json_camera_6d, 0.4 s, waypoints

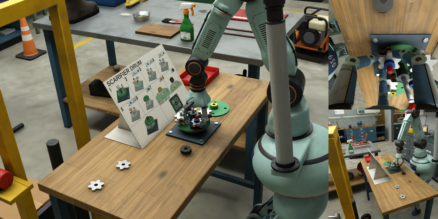R 137 51 1676, 7 86 50, -48 -42 78, 35, tips 0 -17 146, 25 14 147, -26 15 146. Base. Camera 975, -7 -86 -50
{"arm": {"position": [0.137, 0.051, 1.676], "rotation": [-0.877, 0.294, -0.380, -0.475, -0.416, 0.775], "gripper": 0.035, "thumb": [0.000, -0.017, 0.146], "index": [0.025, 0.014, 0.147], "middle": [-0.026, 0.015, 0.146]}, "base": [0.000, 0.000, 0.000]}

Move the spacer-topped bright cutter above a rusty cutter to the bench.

{"arm": {"position": [0.135, 0.036, 1.666], "rotation": [-0.877, 0.294, -0.380, -0.475, -0.416, 0.775], "gripper": 0.020, "thumb": [0.000, -0.001, 0.137], "index": [0.001, 0.001, 0.135], "middle": [-0.003, 0.001, 0.135]}, "base": [0.000, 0.000, 0.000]}
